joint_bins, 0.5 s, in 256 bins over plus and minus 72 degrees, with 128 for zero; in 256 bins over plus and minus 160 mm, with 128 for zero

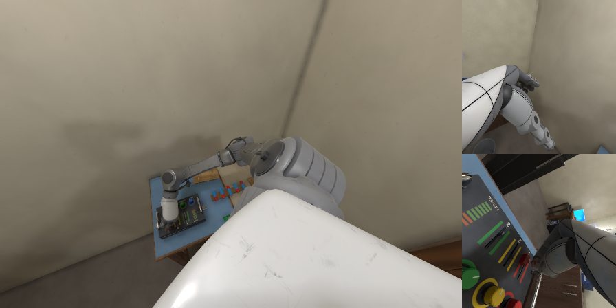R joints 31 43 -61 78 -72 60 37, 475 -112 77, 29 43 -85, -83 56 0, 0, tips 18 45 133, 18 55 135, 7 48 68, -11 46 60. L joints -21 79 95 122 -75 98 -105, 280 417 757, 50 -55 -67, -80 -59 -11, 104, tips 9 10 133, 25 -112 135, 7 -113 135, -11 -113 131. Torso joints 906. Base. Head -58 47. Camera 95 -66 822, 36 -57 -74, -84 -54 0

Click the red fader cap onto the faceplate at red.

141 126 118 125 122 137 155 56 121 96 136 123 163 137 128 127 135 128 126 136 128 128 128 128 128 128 128 255 128 128 128 128 128 128 128 128 128 128 128 128 128 128 128 128 128 128
